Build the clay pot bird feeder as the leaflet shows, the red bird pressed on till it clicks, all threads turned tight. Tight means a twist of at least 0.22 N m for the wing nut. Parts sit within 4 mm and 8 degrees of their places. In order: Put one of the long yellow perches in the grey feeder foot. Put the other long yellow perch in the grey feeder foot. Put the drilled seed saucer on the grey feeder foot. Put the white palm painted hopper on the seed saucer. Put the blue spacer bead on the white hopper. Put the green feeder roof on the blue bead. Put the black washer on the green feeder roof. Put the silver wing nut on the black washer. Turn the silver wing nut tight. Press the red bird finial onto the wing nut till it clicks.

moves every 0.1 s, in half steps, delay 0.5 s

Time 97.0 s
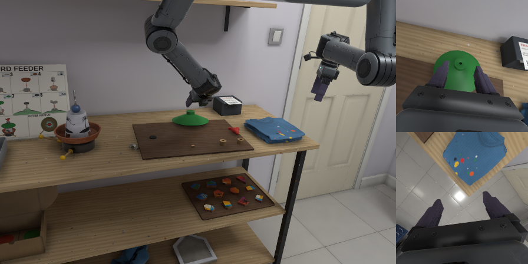C524 R624587560485599505520498598094e629538473 L499615596472565571593500537060e469528501

L489524525501500502500
L495512513
hold
hold
L500498500500500500460
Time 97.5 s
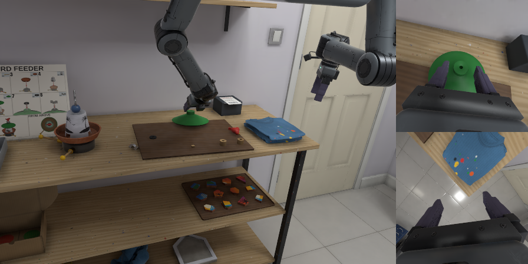C524 R624587560485599505520498598094e629538473 L496625603472565571593500537060e478530505

L500500500500500500460
L500500500500500500460
hold
L500500500500500500460
L500500500500500500462
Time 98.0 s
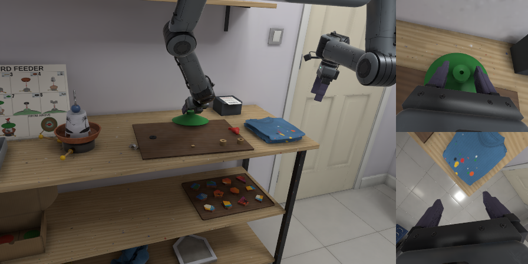C524 R624587560485599505520498598094e629538473 L495628606471564571593501537060e483531508

hold
hold
hold
hold
L500480500
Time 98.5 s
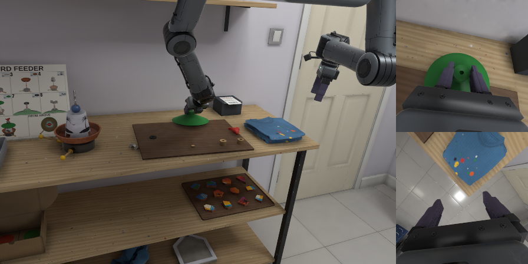C524 R624587560485599505520498598094e629538473 L495628606471564571593500537039e483531508

L497456497
L477428488500496500500
L460414474500492500500
L441412461500486500500
L427416449500480500500
L419424442500478500500
L416432439500478500500
L413436436500478500500
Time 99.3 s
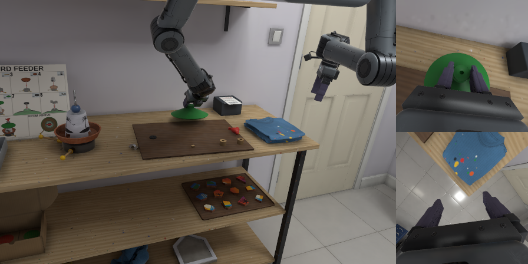C524 R624587560485599505520498598094e629538473 L492617604470565570592501539039e474528505

L410440435500478500500
L406446432501480502500
L406448432501480502500
L406452432501480502500
L406454430501480502500
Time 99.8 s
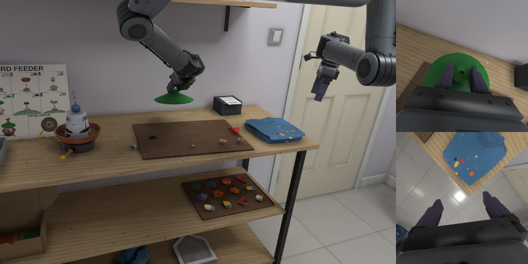C524 R624587560485599505520498598094e629538473 L469594587457565562582501557039e448516488

L405456428501480502500
L405460428502480504500
L406464430502480504500
L405466428502480504500
L404468427503480503500
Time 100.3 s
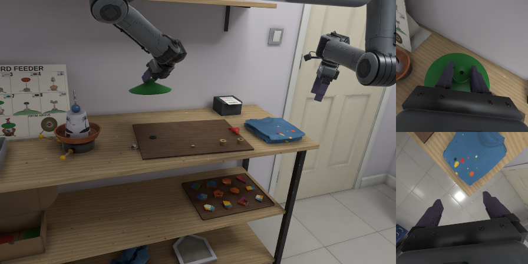C524 R624587560485599505520498598094e629538473 L447582570446565554572501570039e436505474

L403472425503478503500
L401478426502476504500
L401484426502476505500
L407494428505476507500
L418502433505476507500
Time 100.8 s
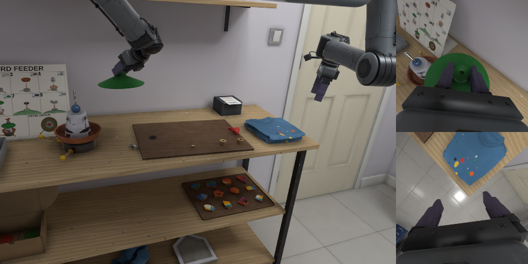C524 R624587560485599505520498598094e629538473 L421572550435563544557501582039e429489458

L439506451502478505500
L459506468502484504500
L480504485502492504500
L496502495501498502500
hold
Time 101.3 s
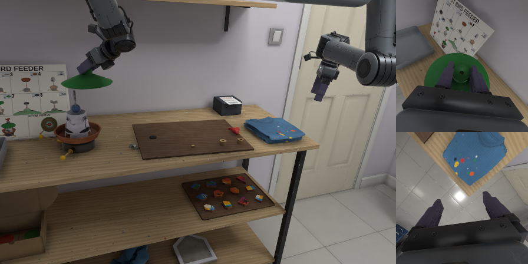C524 R624587560485599505520498598094e629538473 L394568529425558531538500593039e426473449

hold
L500514500
L498532501498500501500
L501546502
L501548502
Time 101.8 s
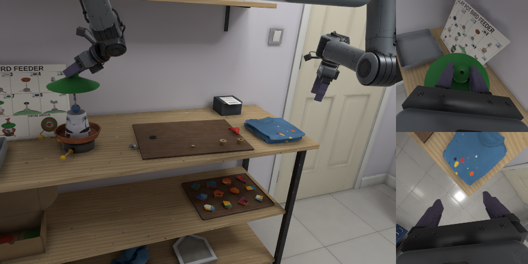C524 R624587560485599505520498598094e629538473 L387569523421556524528499596039e426472449

L500542500
L500538500
L500548500
L502558499
L500550500
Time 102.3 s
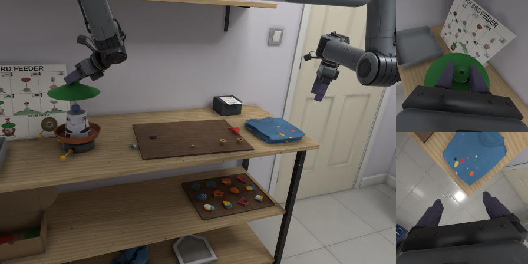C524 R624587560485599505520498598094e629538473 L387577524420556523528500596039e427478450

L500534500
L500516500
hold
hold
L500500500500500500515
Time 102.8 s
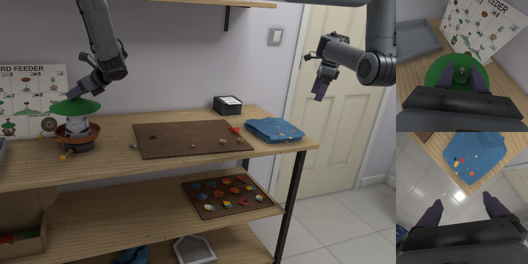C524 R624587560485599505520498598094e629538473 L387592524420556524528500596039e430492454

hold
hold
hold
hold
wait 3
L515490495
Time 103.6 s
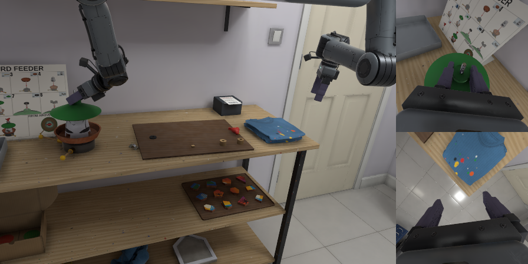C524 R624587560485599505520498598094e629538473 L387594524420556524528500596039e431494455

L533478490
L549472487
L566472491499504498495
L588488501498512496500
L603508509496518495500
L612528520495522493500
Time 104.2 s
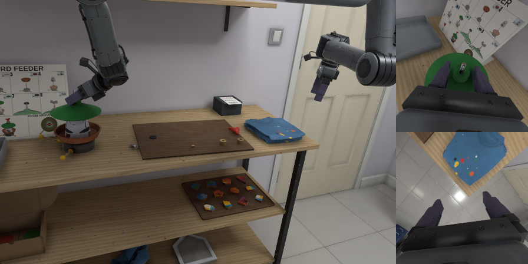C524 R624587560485599505520498598094e629538473 L388594523420556524528500596054e431493454

L610538526495524493500
L609542528495524493500
L604546528498522495500
L601552530498522495500
L601556532498524495500e536556537
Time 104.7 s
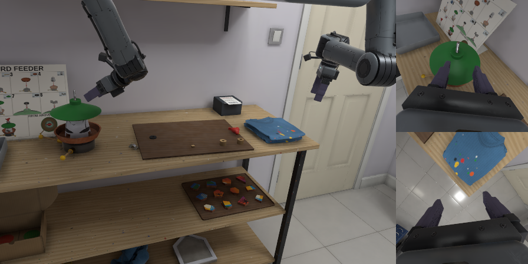C524 R624587560485599505520498598094e629538473 L412590523425559530538501593049e431494454

L599560535498526495500
L593562538498526496500
L577566536498528496500
L561566534498528495500
L534554527498524496500
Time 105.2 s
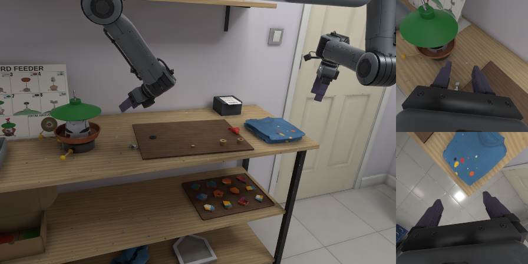C524 R624587560485599505520498598094e629538473 L438602530436564542555502583049e438507460

L514538518498518496500
L501520508499510498500
hold
L500500500
hold
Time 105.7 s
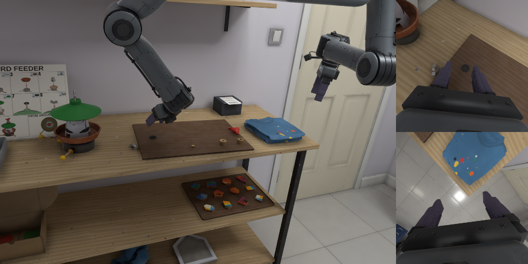C524 R624587560485599505520498598094e629538473 L461619539450567555575501567049e448520468

L498502501
L493516510
L487532519
L480544529
L474548531
L479538527
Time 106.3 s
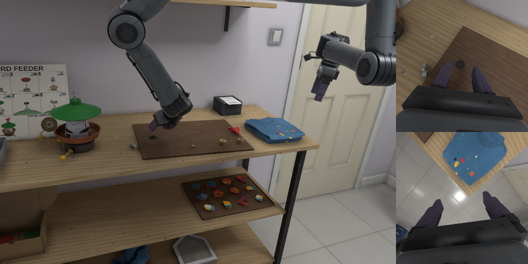C524 R624587560485599505520498598094e629538473 L463624542456568559580500560049e450521469

L487526519
L492512508
L498504501
hold
L500500500500502500460
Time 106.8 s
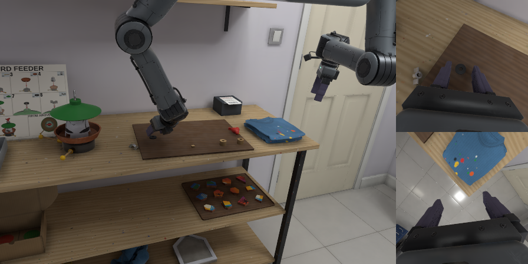C524 R624587560485599505520498598094e629538473 L458633548456568559580500560049e454525473

L500500500500502500460
L499500498500500500460
hold
L500500500
L501500502500500500465
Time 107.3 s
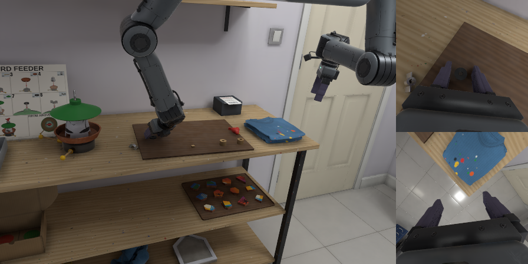C524 R624587560485599505520498598094e629538473 L456637550456568559580500560049e457527475

hold
L500500500
hold
hold
hold
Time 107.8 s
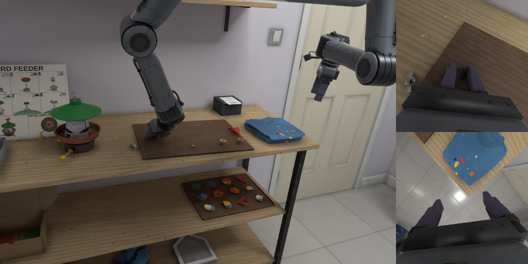C524 R624587560485599505520498598094e629538473 L456637550456568559580500560029e456527475

hold
L500482500
L497460499
L488434497499496498500
L480416494499494498500
L465406489500490500500
L451404482500484500500
L440408478497482499500
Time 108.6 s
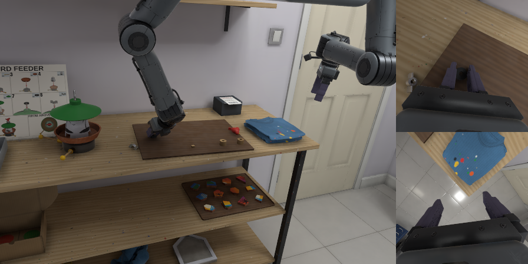C524 R624587560485599505520498598094e629538473 L457634550456568559580500560028e455526475

L432412475497480499500
L425416474499478498500
L422422471499478498500
L418428468500480500500
L414434468500480500500
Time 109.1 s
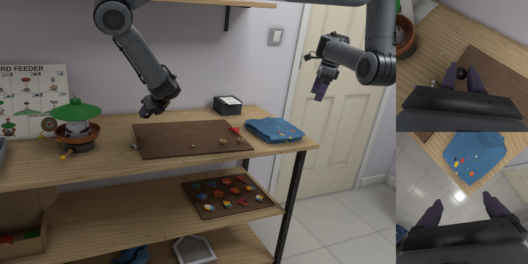C524 R624587560485599505520498598094e629538473 L448610547452569554574500567028e441512467

L408440466500478500500
L403448464500476500500
L402458460498476501500
L399470459499476503500
L405486463501476502500
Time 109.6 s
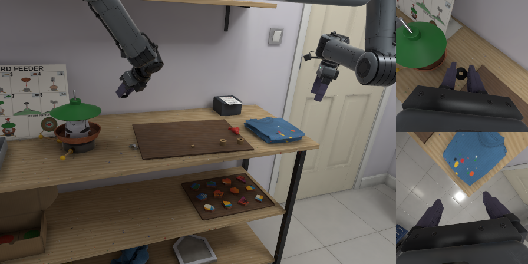C524 R624587560485599505520498598094e629538473 L426589539443570543560500580028e430492456

L416500467501478502500
L437508476501482502500
L460510483501488502500
L481508491
hold
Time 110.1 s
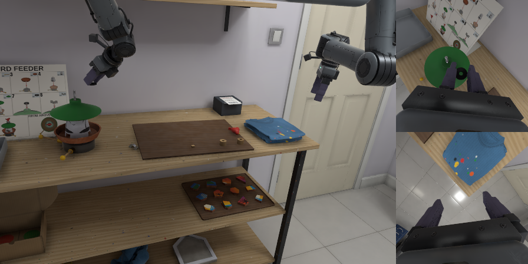C524 R624587560485599505520498598094e629538473 L399577529434569529540500592028e426475451

hold
hold
L502510499501500502500
L502520499
L503524501
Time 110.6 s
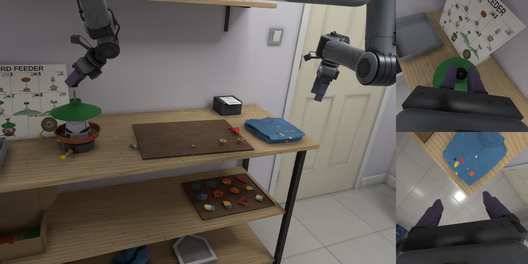C524 R624587560485599505520498598094e629538473 L387579524430568522529500596028e426474451

L501524502
L498532501
L500540500e504526514
L500534500
L500524500
L500514500
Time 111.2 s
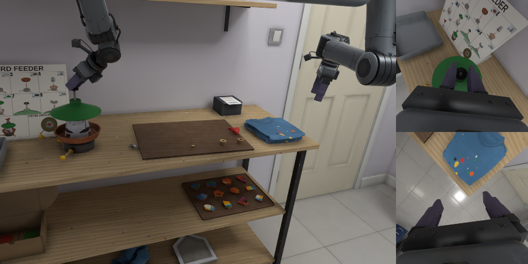C524 R624587560485599505520498598094e629538473 L387582524430568522529500596028e426477451

hold
hold
L500500500500500500514
hold
hold
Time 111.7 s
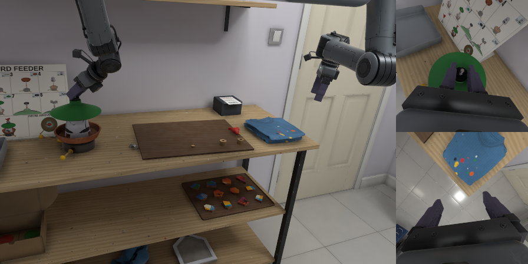C524 R624587560485599505520498598094e629538473 L387591524430568522529500596028e428483454

hold
hold
hold
L515486495
L533472490
L548460485501496497500
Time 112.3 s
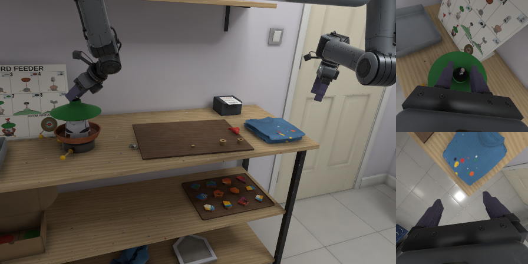C524 R624587560485599505520498598094e629538473 L387591524430568522530500596042e428484454

L562460486505492491507
L577478492514480476500
L592506494522464460500
L594536500523452453500
L593560503521448449500
L588582507517444449500
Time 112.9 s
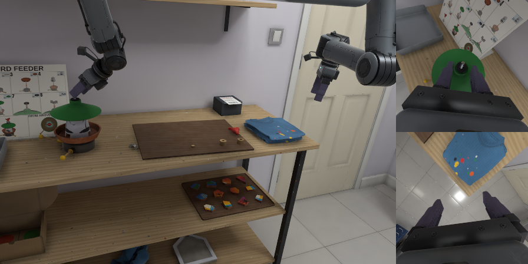C524 R624587560485599505520498598094e629538473 L395585521430569521528499596042e426477451

L582594507511444451500
L576604508508442455500
L565608504506442458500e530576533
L552606503500446461500
L537594505497450464500
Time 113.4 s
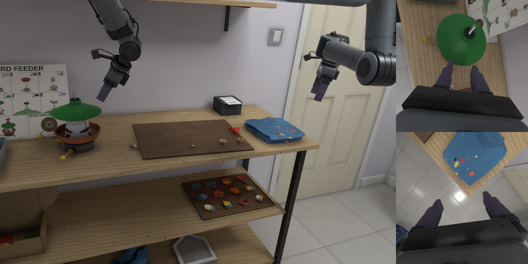C524 R624587560485599505520498598094e629538473 L420592521455588514485477596042e428484454

L523570503497460473500
L513544499496474482500
L504520498499486492500
hold
hold
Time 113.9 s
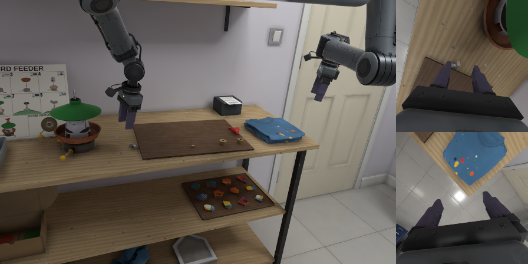C524 R624587560485599505520498598094e629538473 L436618522486599504435488575049e434502461

hold
hold
hold
hold
L497500499
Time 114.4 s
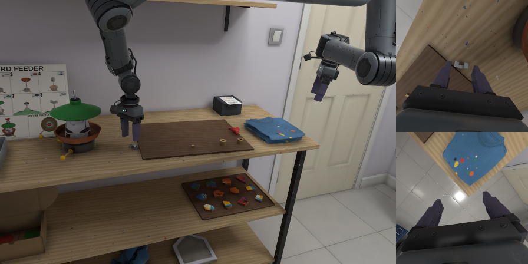C524 R624587560485599505520498598094e629538473 L440629522500600500419500559049e440510466

hold
L498500501
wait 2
L501518502500502500500
L501536502500504500500
L503546503
L501546502
L500536500
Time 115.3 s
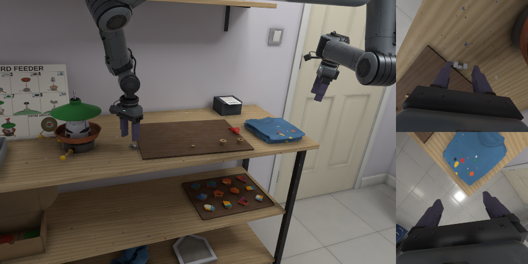C524 R624587560485599505520498598094e629538473 L439629522500600500419500559049e439510466

L500524500
L500512500
L500504500
hold
L500500500500500500460
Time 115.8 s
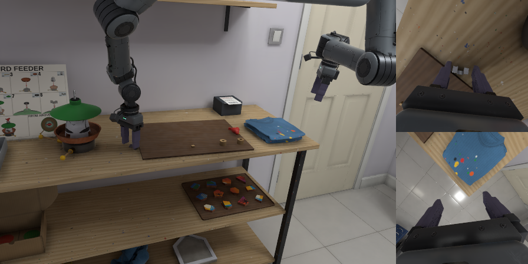C524 R624587560485599505520498598094e629538473 L439638523500600500420500560049e444515470

L500500500500500500460
L500500500500500500460
hold
L500500500500500500460
L500500500500500500490
L500500500500500500490
L500500500500500500490
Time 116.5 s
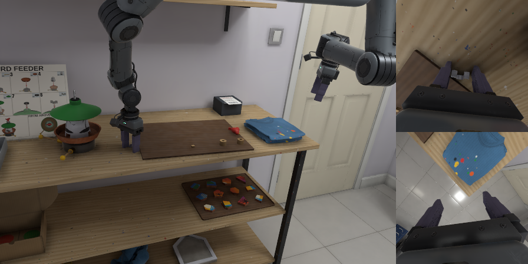C524 R624587560485599505520498598094e629538473 L439642523500600500420500560049e446517471

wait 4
L502480499
L505464498500494500500
L519472494499476498500
L537488490499456498500
L553496487500442500500
L555498486500438500500
L555500486500436500500
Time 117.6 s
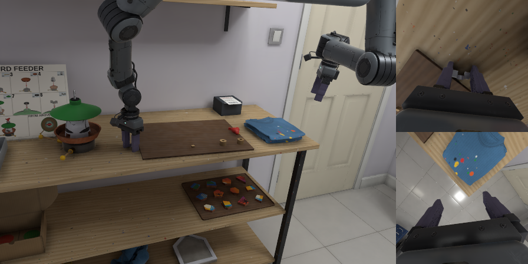C524 R624587560485599505520498598094e629538473 L440640523500600500420500560041e445516470

L555500486500434500500
L555500486500438500500e517514475
L549500487500444500500e516514477
L536504493500456500500e517514484
L524510494500472500500
